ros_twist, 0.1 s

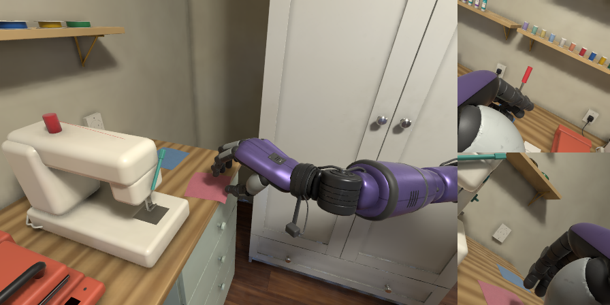R 952 -468 59, 66 -26 -71, 66 -26 71, 38, tips 26 48 218, 37 113 219, 7 113 219, -22 114 213, -48 117 191. L 843 232 378, 51 -67 -54, -80 -60 -3, 168, tips 26 19 216, 37 -182 218, 7 -183 219, -22 -184 213, -49 -181 180. Camera 746 96 494, 28 -82 -49, -94 -33 1

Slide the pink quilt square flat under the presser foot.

right_twist: {linear: {x: -0.015, y: 0.007, z: -0.008}, angular: {x: -0.06, y: -0.05, z: 0.01}}
right_gripper: {position: 0.036}
right_thumb: {thumb_x: 0.000, thumb_y: 0.000, thumb_z: 0.000}
right_index: {index_x: 0.000, index_y: 0.000, index_z: 0.000}
right_middle: {middle_x: 0.000, middle_y: 0.000, middle_z: 0.000}
right_ring: {ring_x: 0.000, ring_y: 0.000, ring_z: 0.000}
right_little: {little_x: 0.000, little_y: 0.000, little_z: 0.000}
left_twist: {linear: {x: -0.001, y: 0.000, z: 0.000}, angular: {x: 0.00, y: 0.00, z: 0.00}}
left_gripper: {position: 0.168}
left_thumb: {thumb_x: 0.000, thumb_y: 0.000, thumb_z: 0.000}
left_index: {index_x: 0.000, index_y: 0.000, index_z: 0.000}
left_middle: {middle_x: 0.000, middle_y: 0.000, middle_z: 0.000}
left_ring: {ring_x: 0.000, ring_y: 0.000, ring_z: 0.000}
left_little: {little_x: 0.000, little_y: 0.000, little_z: 0.000}
